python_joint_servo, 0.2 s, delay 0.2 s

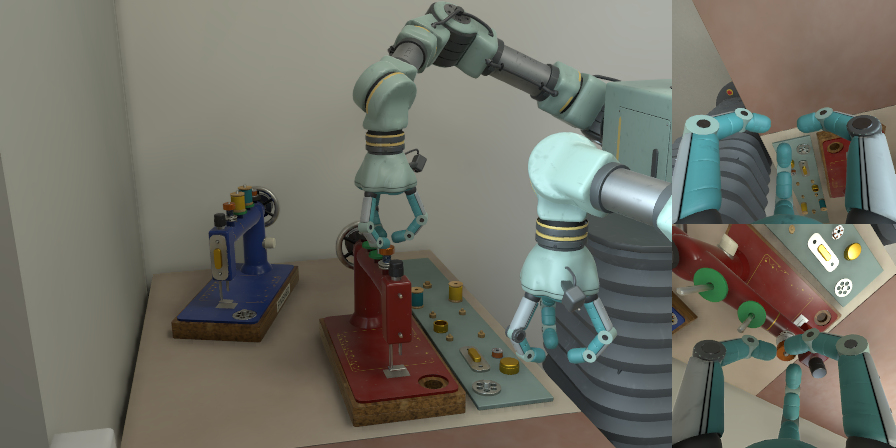R joints 120 4 -120 80 -79 84 115, 521 11 232, 1 0 -100, -23 97 0, 22, tips 0 -18 131, 18 -1 131, -10 19 131. L joints 91 67 -84 132 -124 116 44, 360 302 167, 0 0 -100, 95 30 0, 33, tips 0 24 133, 21 -12 132, -21 -12 132. Torso joints 350. Base. Camera 711 1112 600, -10 -95 -29, -99 11 -3
right.servo_j([2.088, 0.076, -2.095, 1.403, -1.380, 1.473, 2.000])
right.gripper.move(0.022)
right.move_thumb(0.000, -0.018, 0.131)
right.move_index(0.018, -0.001, 0.131)
right.move_middle(-0.010, 0.019, 0.131)
left.servo_j([1.583, 1.164, -1.460, 2.303, -2.169, 2.030, 0.769])
left.gripper.move(0.033)
left.move_thumb(0.000, 0.024, 0.133)
left.move_index(0.021, -0.012, 0.132)
left.move_middle(-0.021, -0.012, 0.132)
torso.move(0.350)
base.move(0.000, 0.000, 0.000)

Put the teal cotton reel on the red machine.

right.servo_j([2.211, 0.354, -2.099, 1.714, -1.428, 1.490, 1.594])
right.gripper.move(0.038)
right.move_thumb(0.000, -0.027, 0.132)
right.move_index(0.024, 0.013, 0.132)
right.move_middle(-0.023, 0.016, 0.133)
left.servo_j([1.583, 1.163, -1.460, 2.304, -2.169, 2.031, 0.771])
left.move_index(0.021, -0.013, 0.133)
left.move_middle(-0.022, -0.013, 0.133)
